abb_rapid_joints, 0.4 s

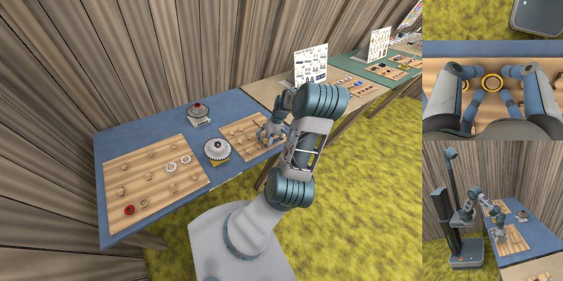R joints 68 -38 23 109 0 48 -87, 444 -339 18, 0 0 -100, 54 84 0, 54, tips 0 -36 158, 37 0 158, 0 37 158, -37 0 158. Torso joints 551. Base. Camera 14 140 673, 62 -19 -76, -30 -95 0
MoveAbsJ [68.0,-38.1,22.5,109.5,-0.1,47.8,-86.9], vmax, fine, tool0;
g_MoveTo 53.9;
Set_thumb [0.0,-36.2,157.7];
Set_index [36.7,0.0,157.7];
Set_middle [0.0,36.7,157.7];
Set_ring [-36.8,0.0,157.7];
Set_torso [550.7];
Set_base [0.0,0.0,0.0];

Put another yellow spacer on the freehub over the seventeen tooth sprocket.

g_MoveTo 37.0;
Set_thumb [0.0,-27.2,156.5];
Set_index [26.0,0.0,156.0];
Set_middle [0.0,26.0,156.0];
Set_ring [-26.0,0.0,156.0];
